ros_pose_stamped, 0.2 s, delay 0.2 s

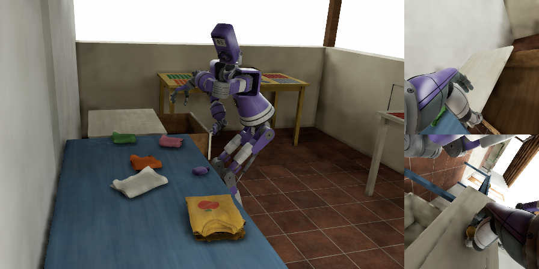R 214 -181 681, 99 -2 -11, 2 100 0, 15, tips 16 31 124, 22 61 125, 4 61 123, -13 59 122. L 451 28 984, 11 -7 -99, -81 57 -13, 60, tips 15 -9 124, 21 -84 126, 4 -84 125, -12 -85 122. Base. Camera 1029 2269 1560, -30 -90 -32, -95 30 5
right_pose: {position: {x: 0.2139, y: -0.1812, z: 0.6807}, orientation: {x: 0.007, y: 0.745, z: -0.006, w: 0.667}}
right_gripper: {position: 0.0146}
right_thumb: {thumb_x: 0.0162, thumb_y: 0.0313, thumb_z: 0.1237}
right_index: {index_x: 0.0215, index_y: 0.0607, index_z: 0.1249}
right_middle: {middle_x: 0.0045, middle_y: 0.0610, middle_z: 0.1233}
right_ring: {ring_x: -0.0127, ring_y: 0.0589, ring_z: 0.1219}
left_pose: {position: {x: 0.4506, y: 0.0282, z: 0.9838}, orientation: {x: -0.459, y: 0.886, z: -0.059, w: 0.033}}
left_gripper: {position: 0.0601}
left_thumb: {thumb_x: 0.0148, thumb_y: -0.0092, thumb_z: 0.1245}
left_index: {index_x: 0.0206, index_y: -0.0841, index_z: 0.1257}
left_middle: {middle_x: 0.0039, middle_y: -0.0845, middle_z: 0.1254}
left_ring: {ring_x: -0.0122, ring_y: -0.0852, ring_z: 0.1216}
base: {forward: 0.0000, left: 0.0000, turn_left: 0.000}

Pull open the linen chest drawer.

right_pose: {position: {x: 0.2104, y: -0.1801, z: 0.6806}, orientation: {x: 0.008, y: 0.746, z: -0.005, w: 0.666}}
right_gripper: {position: 0.0298}
right_thumb: {thumb_x: 0.0151, thumb_y: 0.0218, thumb_z: 0.1227}
right_index: {index_x: 0.0206, index_y: 0.0727, index_z: 0.1244}
right_middle: {middle_x: 0.0045, middle_y: 0.0732, middle_z: 0.1242}
right_ring: {ring_x: -0.0127, ring_y: 0.0701, ring_z: 0.1219}
left_pose: {position: {x: 0.4505, y: 0.0282, z: 0.9838}, orientation: {x: -0.459, y: 0.886, z: -0.059, w: 0.033}}
left_gripper: {position: 0.0603}
left_thumb: {thumb_x: 0.0148, thumb_y: -0.0090, thumb_z: 0.1245}
left_index: {index_x: 0.0205, index_y: -0.0840, index_z: 0.1257}
left_middle: {middle_x: 0.0039, middle_y: -0.0843, middle_z: 0.1253}
left_ring: {ring_x: -0.0122, ring_y: -0.0854, ring_z: 0.1216}
base: {forward: 0.0002, left: -0.0001, turn_left: 0.000}
